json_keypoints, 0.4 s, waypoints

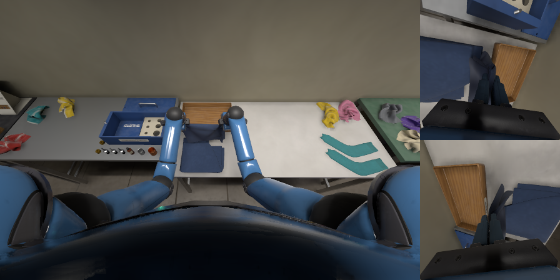R 604 -76 246, 36 17 -92, -91 -13 -39, 8. L 604 159 246, 39 0 -92, 92 -1 39, 12. Base. Head 0 60. Camera 98 0 950, 50 0 -87, 0 -100 0
{"right": {"points": [560.7, -97.3, 355.7, 616.9, -74.6, 251.2, 591.6, -78.3, 240.5]}, "left": {"points": [557.4, 159.3, 356.1, 619.1, 158.7, 252.0, 589.6, 158.9, 239.5]}, "base": [0.0, 0.0, 0.000], "head": [0.001, 1.048]}

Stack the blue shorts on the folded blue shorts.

{"right": {"points": [413.7, -93.3, 232.2, 498.4, -71.4, 149.1, 480.2, -74.5, 133.3]}, "left": {"points": [411.2, 162.9, 231.9, 500.0, 162.3, 150.1, 480.2, 162.4, 132.9]}}
